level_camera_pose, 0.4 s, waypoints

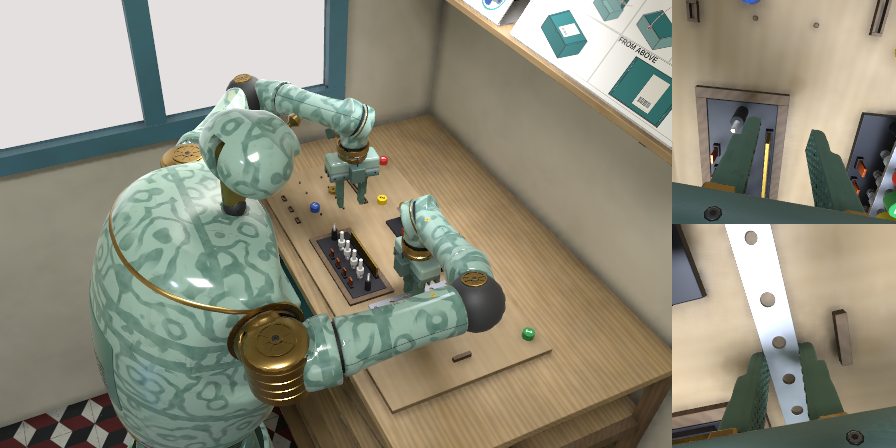R 188 1056 1000, 1 100 0, 41 -1 -91, 25. L 57 972 1207, 0 100 -2, 95 0 30, 37. Base. Camera 1080, 2 65 76, 100 -2 0
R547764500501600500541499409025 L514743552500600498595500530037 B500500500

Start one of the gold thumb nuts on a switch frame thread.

R547761500501600500541499409000 L509748575500600499598500518037
